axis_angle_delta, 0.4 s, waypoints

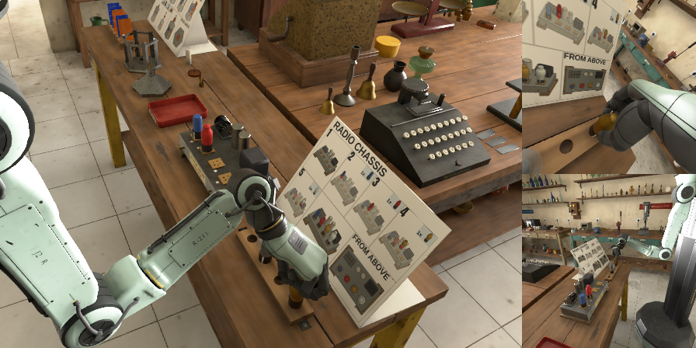R 441 -284 898, 0 0 -100, 4 -100 0, 32, tips 20 30 148, 30 82 150, 7 82 149, -13 49 73. Base. Camera -118 -428 1683, 69 32 -65, 47 -88 7

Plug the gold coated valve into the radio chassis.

position: 0.1 0.1 6.0; rotation: -0.18 -0.96 -0.23 0.5; gripper: 1.9; thumb: 0.2 2.6 -0.8; index: -0.2 -1.5 -0.4; middle: 0.0 -1.3 -0.5; ring: 0.0 0.2 -0.5
base: 0.0 0.0 0.0
